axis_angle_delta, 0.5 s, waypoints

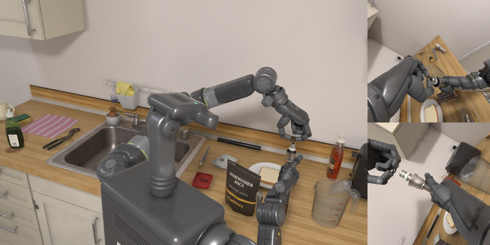R 518 -42 243, 55 80 26, 81 -58 6, 0, tips 64 97 78, 23 43 57, 5 43 52, -12 41 46, -28 38 49. L 493 -88 348, 6 -3 -100, -43 90 -5, 2, tips 18 -34 106, 18 -60 108, 7 -43 71, -10 -40 63, -21 -39 57. Base. Camera -418 -475 865, 64 62 -45, 70 -71 2

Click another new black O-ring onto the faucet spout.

right position: 0.0 0.0 0.0; rotation: -0.53 0.85 0.00 0.3; thumb: 0.1 -0.1 0.1; index: 0.0 0.2 -0.1; middle: 0.0 0.3 0.1; ring: 0.0 0.2 -0.1; little: 0.0 0.1 -0.1
left position: -0.1 0.2 -0.3; rotation: -0.32 0.37 0.87 0.1; gripper: 0.2; thumb: 0.0 0.0 0.0; index: 0.0 0.0 0.0; middle: 0.0 0.0 0.0; ring: 0.0 0.0 0.0; little: 0.0 0.0 0.0
base: 0.0 0.0 0.0
